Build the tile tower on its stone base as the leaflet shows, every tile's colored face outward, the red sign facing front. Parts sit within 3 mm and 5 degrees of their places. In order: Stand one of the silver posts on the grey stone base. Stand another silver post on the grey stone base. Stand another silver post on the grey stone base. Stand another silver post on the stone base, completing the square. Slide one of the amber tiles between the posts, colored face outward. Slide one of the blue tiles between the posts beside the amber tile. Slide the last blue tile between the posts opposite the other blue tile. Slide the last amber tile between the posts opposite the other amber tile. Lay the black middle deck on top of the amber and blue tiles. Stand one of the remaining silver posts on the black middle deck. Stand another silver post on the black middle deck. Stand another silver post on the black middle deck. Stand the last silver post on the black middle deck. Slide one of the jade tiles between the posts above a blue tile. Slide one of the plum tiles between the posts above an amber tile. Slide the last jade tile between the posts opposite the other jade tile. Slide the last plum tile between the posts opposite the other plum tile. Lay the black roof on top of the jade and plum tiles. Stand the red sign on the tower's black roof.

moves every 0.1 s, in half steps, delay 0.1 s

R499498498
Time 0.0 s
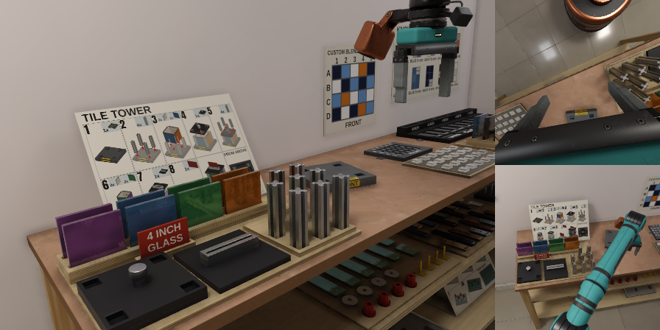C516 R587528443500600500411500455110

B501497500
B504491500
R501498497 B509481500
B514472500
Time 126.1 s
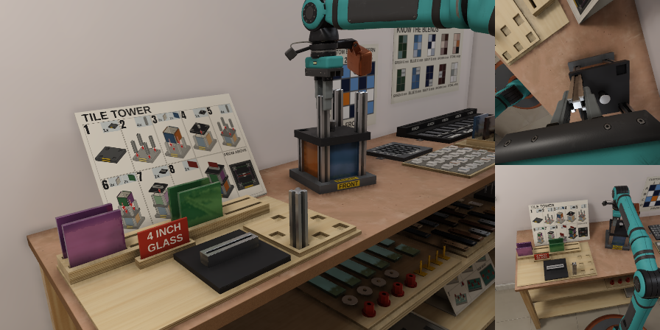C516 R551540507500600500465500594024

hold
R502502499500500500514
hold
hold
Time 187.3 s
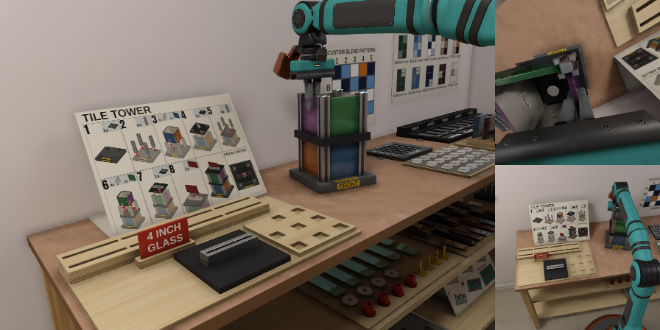C516 R546541520500600500406500466008

hold
hold
hold
hold
R501488497
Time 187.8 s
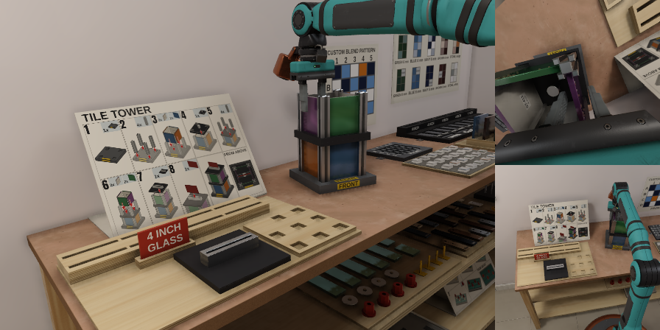C516 R546542520500600500406500466040

R501474497
R502450499
R501432497
R499422491500502500500
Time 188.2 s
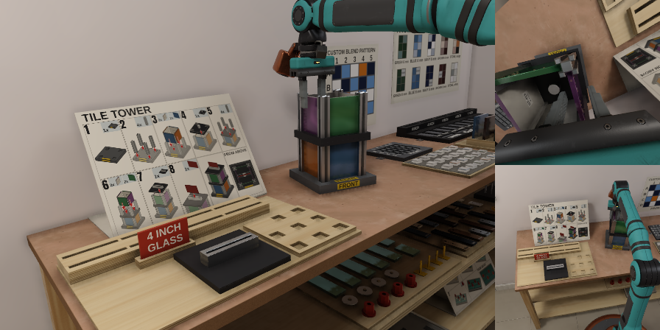C516 R546537520500600500406500466040

R494424480500504500500
R488440465500506500500
R479460447500510500500
R469486422500516500500
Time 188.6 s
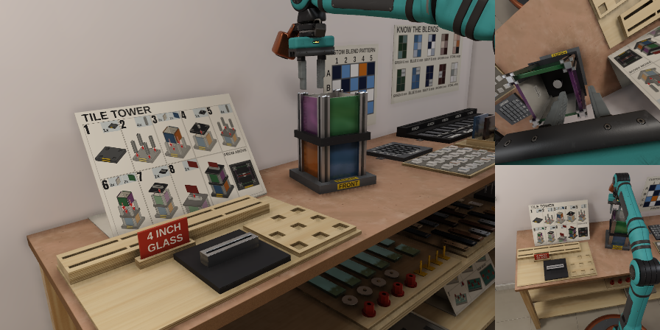C516 R545526518500600500405500467040

R459508400500522500500
R452530383500530500500
R448546376500536500500
R444558374500542500500
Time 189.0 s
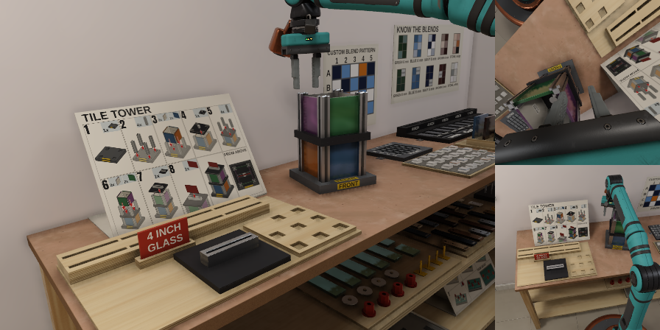C516 R537527499500600500402500482040

R444562374499546503500
R442566375499548503500
R443568377498550501500
R440568379498552501500
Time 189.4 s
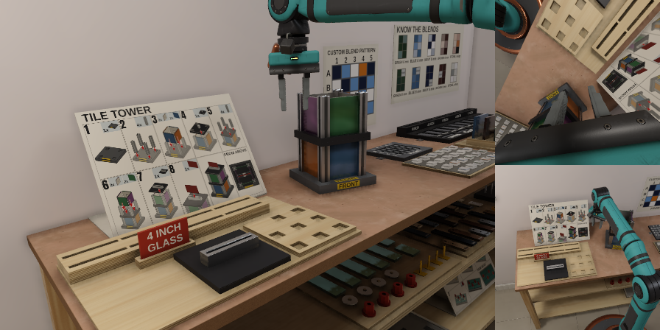C516 R527539477500600500400500510040

R438570380498554501500
R436568379500554500500
R436568379500552500500
R434568380498550501500
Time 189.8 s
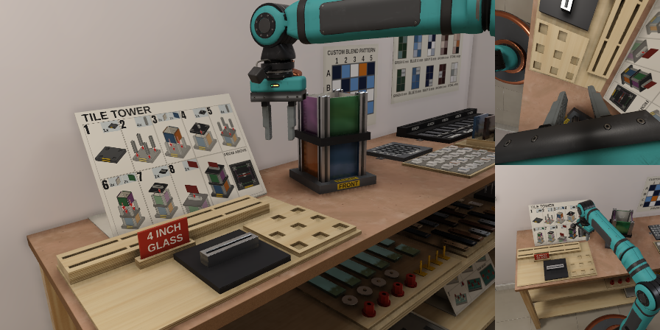C516 R517550459500600500407500538040

R434568380498548501500
R436568379498544501500
R434568380498540501500
R436566384498534501500
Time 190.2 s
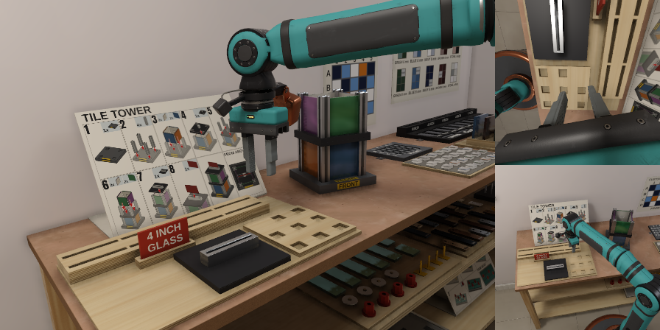C516 R505562438501600501423500563040

R442564392498528501500
R450558408498520501500
R460552426498514501500
R474540450498508501500
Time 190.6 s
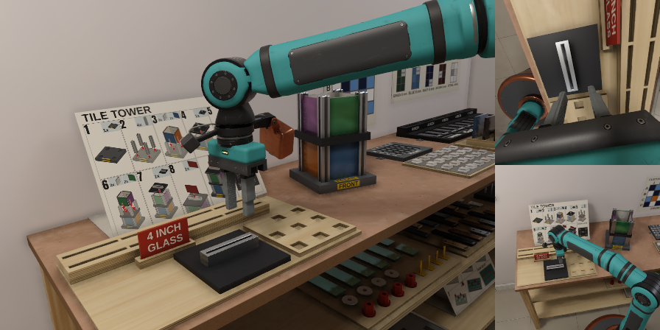C516 R494575417501600501437500577040

R484528470
hold
hold
hold
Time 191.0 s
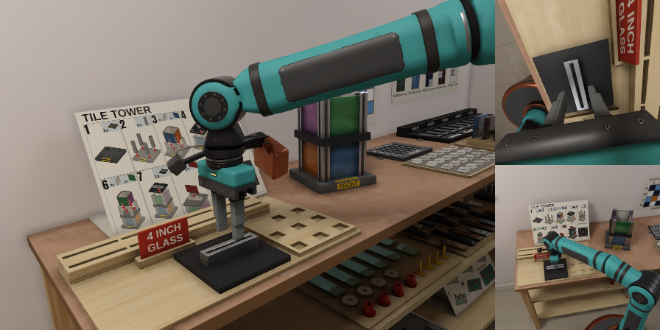C516 R491580412500600500439500579040

R502498499
hold
R502500499
R502506499
R502514499
R502528499
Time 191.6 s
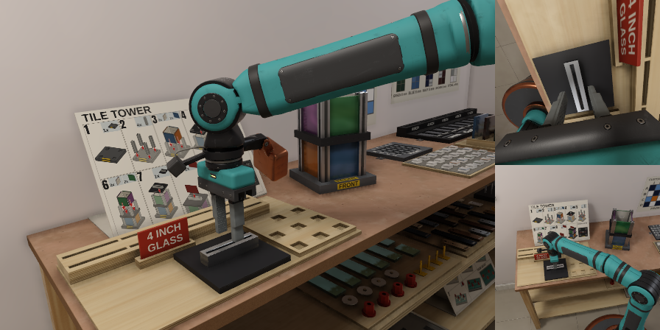C516 R491581412500600500438500579040

R502538499
R503538501
R503528501
R503512501
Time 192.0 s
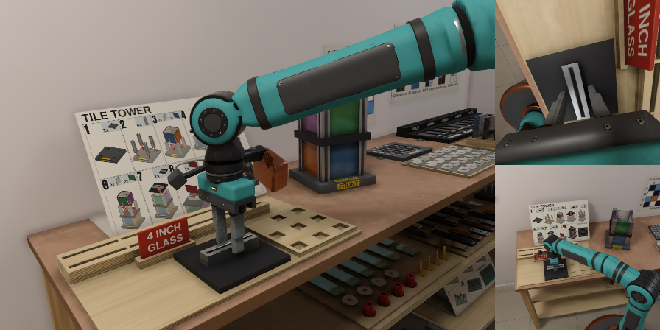C516 R491588412500600500438500579040

hold
hold
R503498498
hold
hold
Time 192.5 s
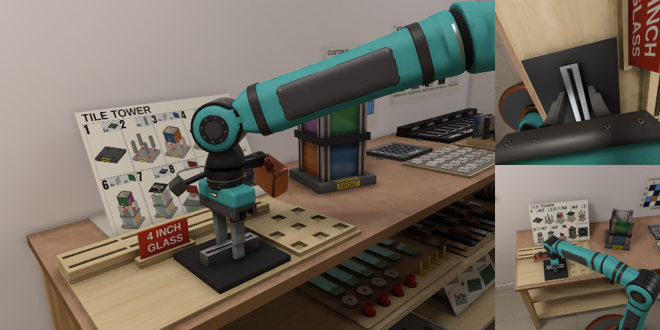C516 R491589412500600500438500579040

hold
R502498499501500502460
hold
hold
R503498501500500500500
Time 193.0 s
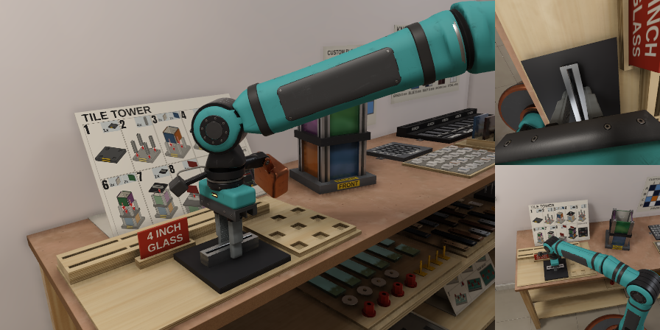C516 R491589412500600500438500579026

R503492501
R503482501
R506462501
R509438503
R524412510
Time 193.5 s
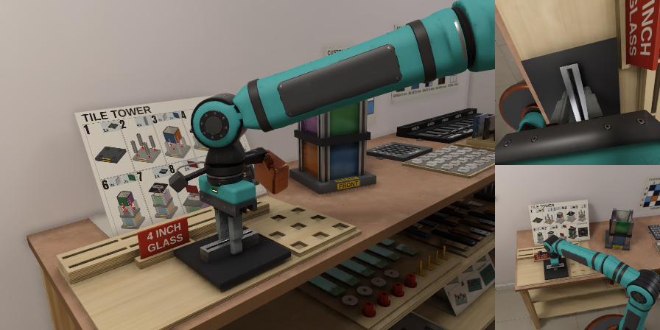C516 R491586412500600500438500579026

R544396523500502500500
R566386537500504500500
R582386551500506500500
R589390561500508500500
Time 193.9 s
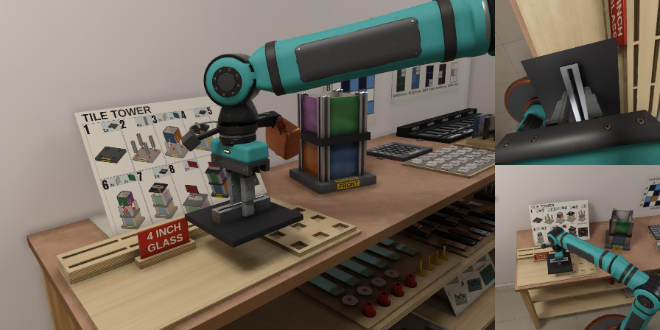C516 R501566418500600500440500580026

R590396570500508500500
R589400578500510500500
R584402588502510499500
R578406597502512499500
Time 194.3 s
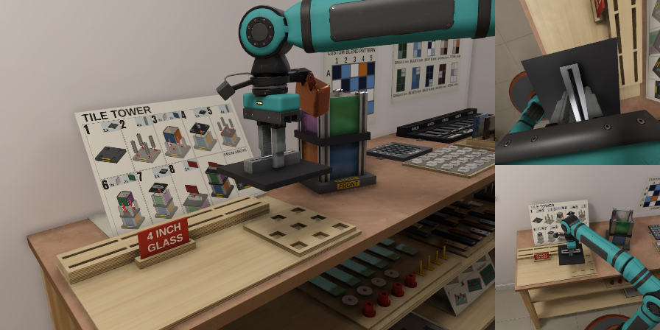C516 R516549431500600499444500583026

R569408606502512499500
R560414614502512499500
R553420621502512499500
R549428626502512499500
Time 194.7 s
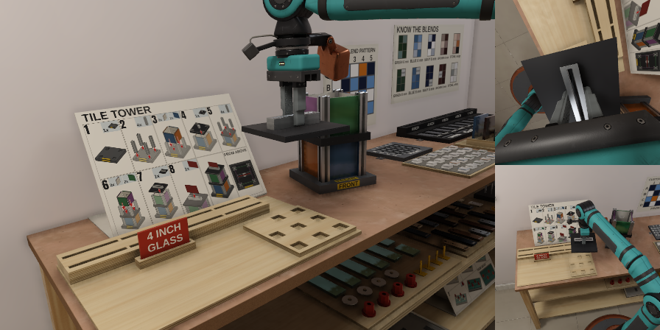C516 R525535448500600500450500586026

R548434632500512500500
R548442636500512500500
R551450640502512499500
R553462640502512499500
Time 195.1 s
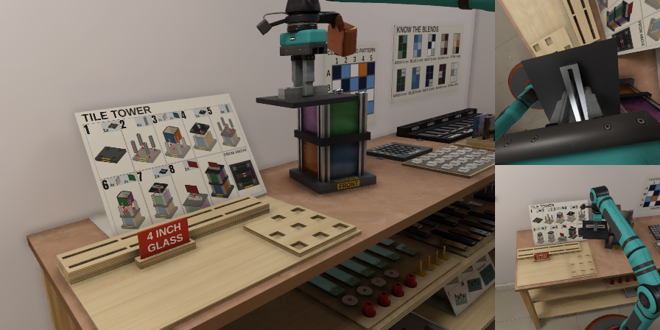C516 R533525471500600499456501590026

R558470640502510499500
R564478638502510499500
R568484640502510499500
R570492636503508501500
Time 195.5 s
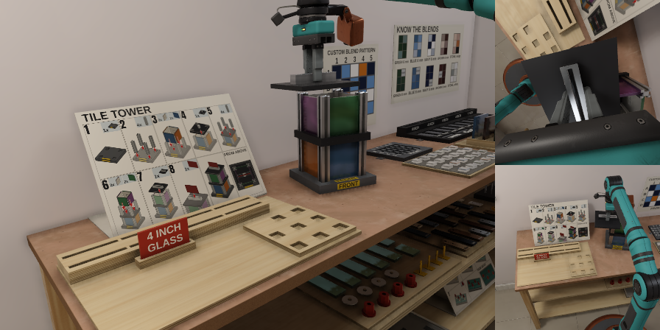C516 R545519498500600499462501593026

R569498632503506501500
R564508616502504499500
R556514597502504499500
R542520570
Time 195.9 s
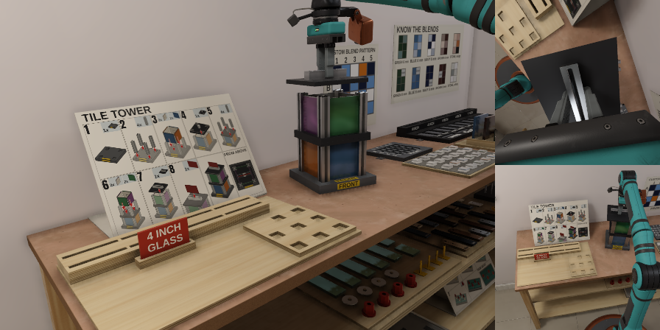C516 R556521519500600500465500594026

R527518544
R515514522
R506508508500500500500
hold
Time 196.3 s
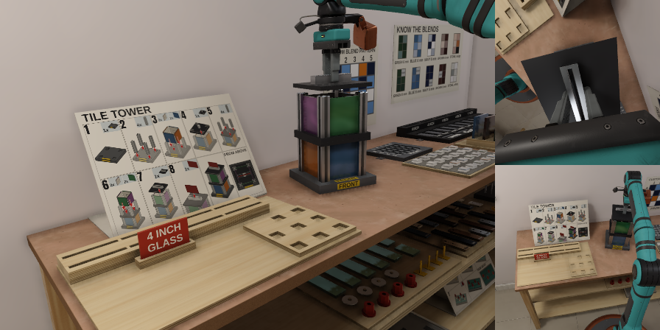C516 R559524525500600500466500594026

hold
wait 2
R501502497
R501508497
R501516497
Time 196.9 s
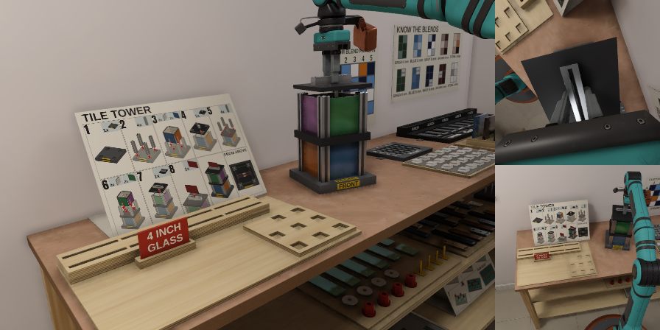C516 R559524525500600500466500594026

R502518499
R500516500
R502512499
R501506497
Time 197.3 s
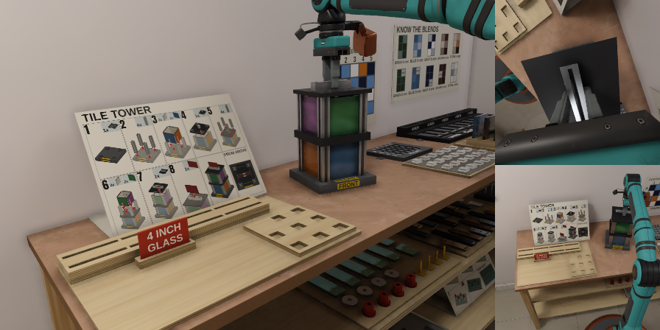C516 R559528525500600500466500594026

hold
hold
R500502500500500500514
hold
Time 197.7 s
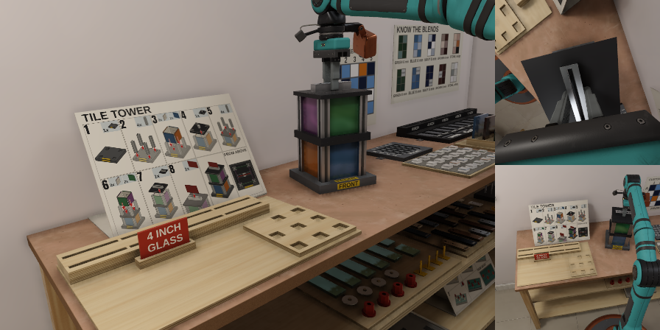C516 R559529525500600500465500594026

hold
hold
R502494496
R501486497
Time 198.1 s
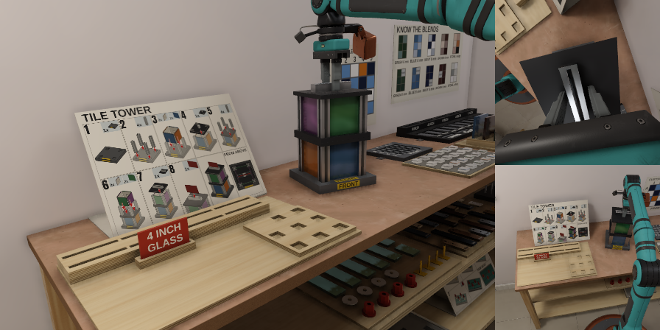C516 R559529525500600500465500594040

R501474497
R499458496
R496446491
R480448477
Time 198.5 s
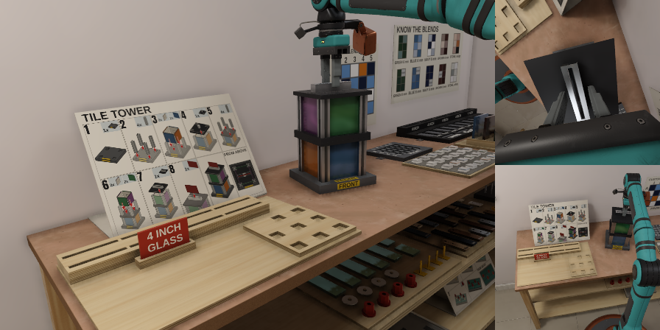C516 R559526525500600500465500594040

R463458460500498500500
R438478436
R419494412500496500500
R404512396500494500500
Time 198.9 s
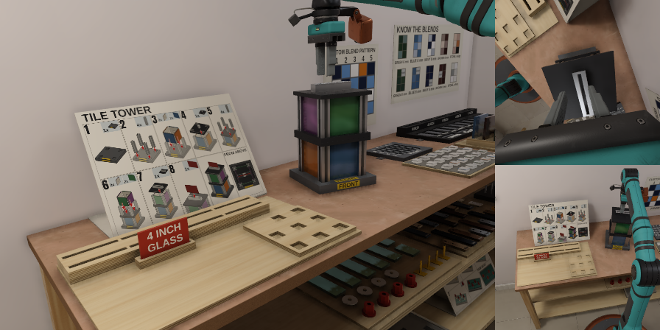C516 R552519518500600500465500594040

R396524389500492500500
R392536387498490501500
R392542387498490501500
R394548386498488501500
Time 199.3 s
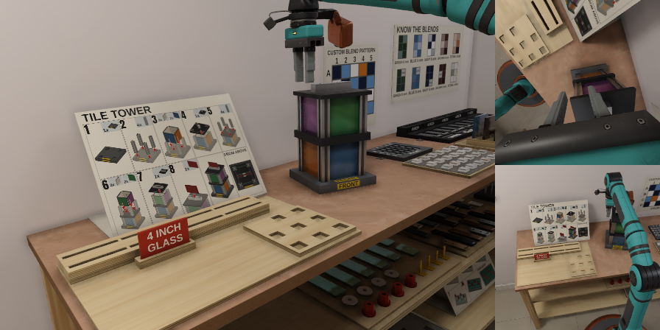C516 R533523499501600500460500592040

R396552389498488501500
R397558391499488503500
R400562391499488503500
R402564390499486503500
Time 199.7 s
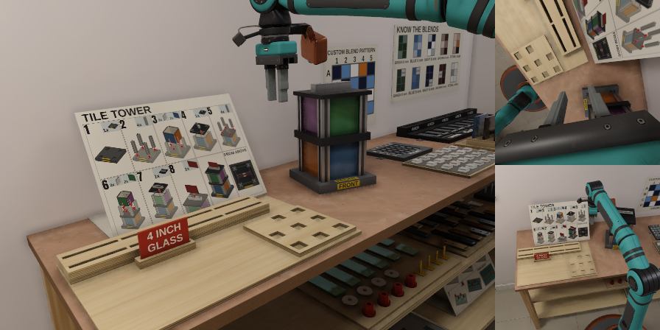C516 R515533480501600500454500589040

R402566390498486501500
R402568390498486501500
R402568390498488501500
R404566389498488501500
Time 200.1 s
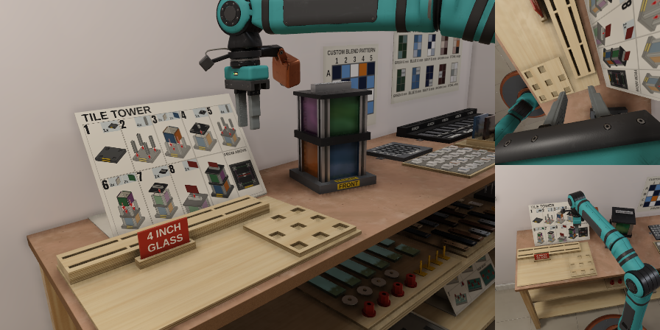C516 R500543463501600500448500585040

R404564389498490501500
R404562389498490501500
R404562389499492503500
R404562389499492503500
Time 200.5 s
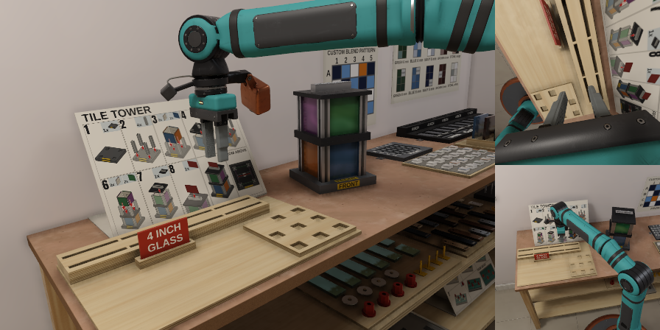C516 R480556441501600500442500581040

R409560393499494503500
R420556407
R437550424498498501500
R457538450498498501500
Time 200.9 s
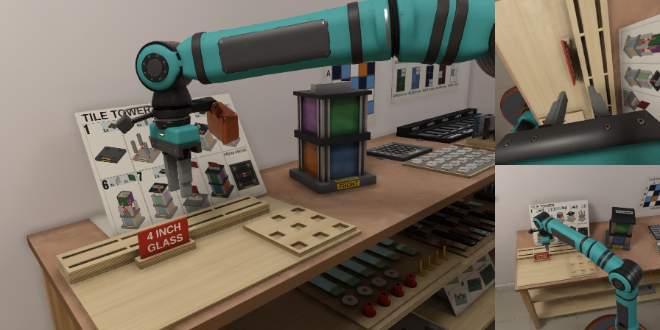C516 R466565425500600501439500579040

R475528471
R489516488
R498506494
hold
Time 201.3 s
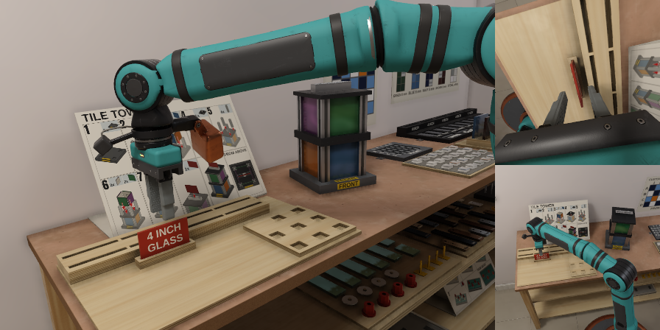C516 R460572418500600500438500579040

hold
hold
R502508499
R502520499
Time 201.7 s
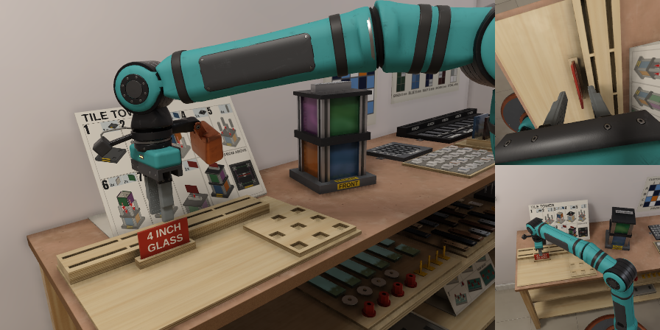C516 R460572418500600500438500579040

R503542501
R504554499
R504552499
R503540498
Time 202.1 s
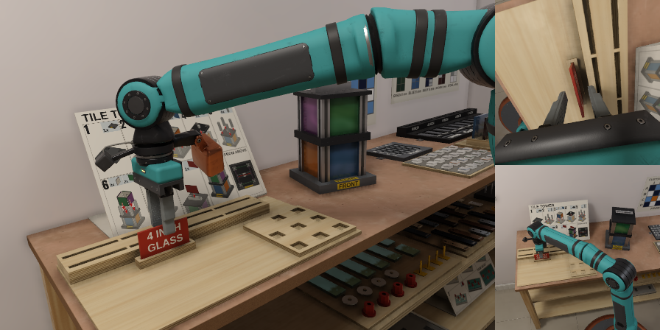C516 R460580418500600500438500579040

R502520499
hold
hold
hold
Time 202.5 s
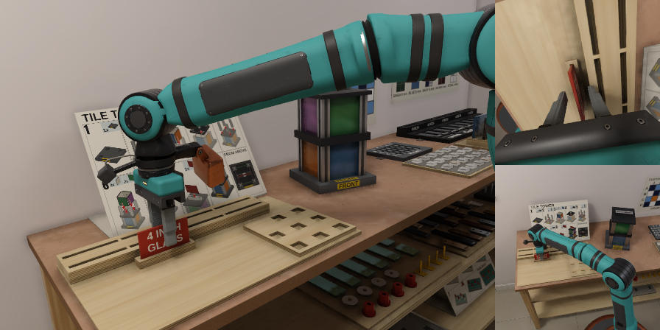C516 R460584418500600500438500579040

hold
R502498499500500500460
hold
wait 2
R504494499
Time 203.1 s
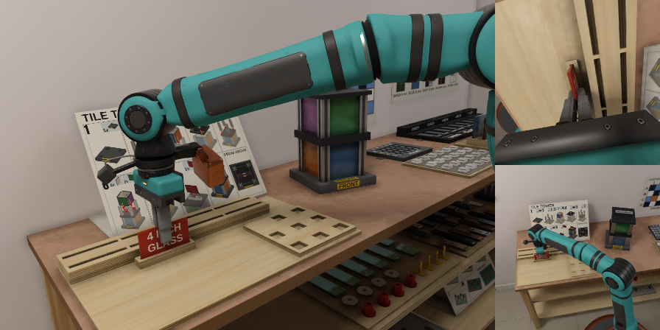C516 R460584418500600500438500579004

R504486499
R503472501
R504448502
R509428506
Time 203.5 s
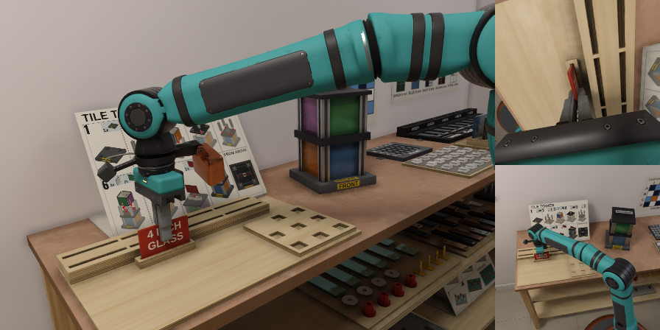C516 R460582418500600500438500579004

R523412520
R543406539
R565404565500502500500
R582406582500504500500
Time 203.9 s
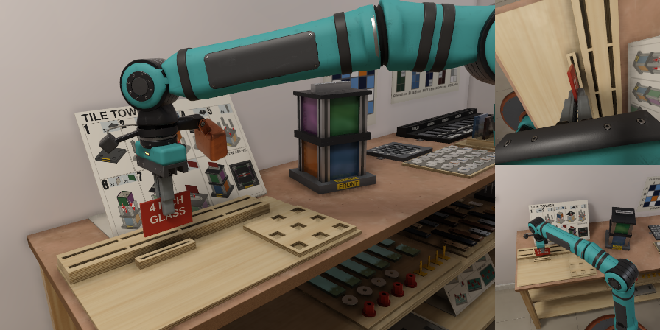C516 R463569421500600500438500579004

R594408593500508500500
R599416597502508499500
R603420599502510499500
R604424601502510499500
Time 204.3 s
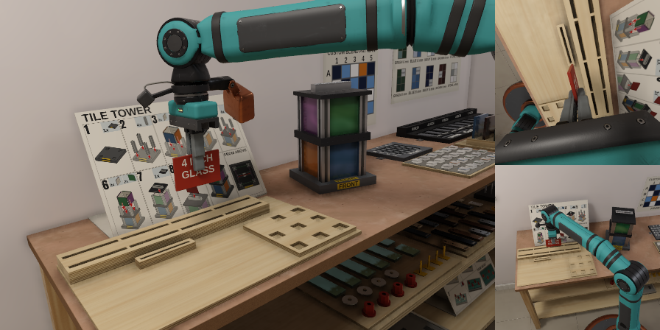C516 R478553437499600499441500581004

R604424601502510499500
R604426601502510499500
R604426601502512499500
R607428602502512499500
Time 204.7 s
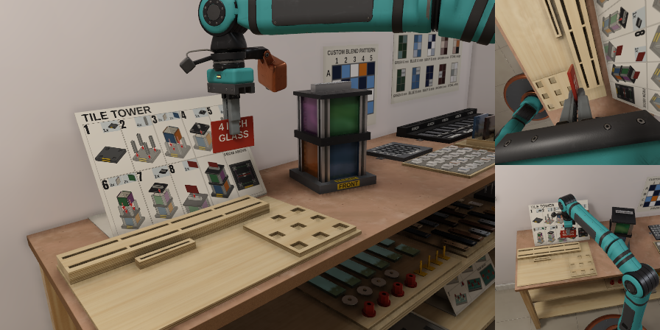C516 R496540454500600500446500584004

R607428602502512499500
R608430603502512499500
R606434607502512499500
R607438609502512499500
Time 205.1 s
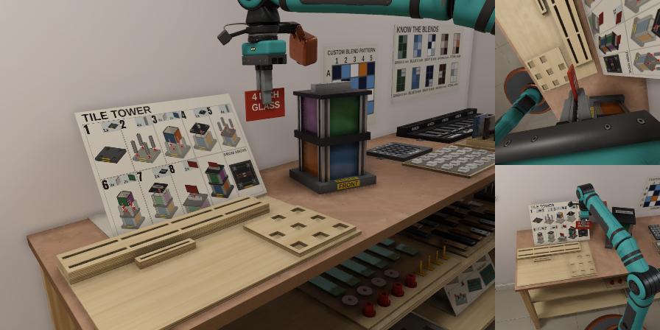C516 R514528472499600500452500588004

R605442610502512499500
R605446613502512499500
R603454617500510500500
R603460621500510500500
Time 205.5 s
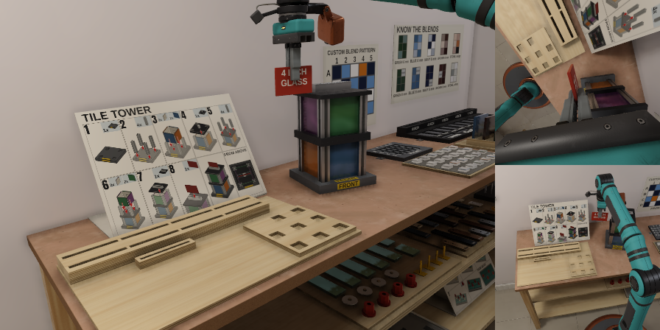C516 R532518491499600500459500591004

R600468621502508499500
R597474616501508497500
R585486602
R569496584502504499500
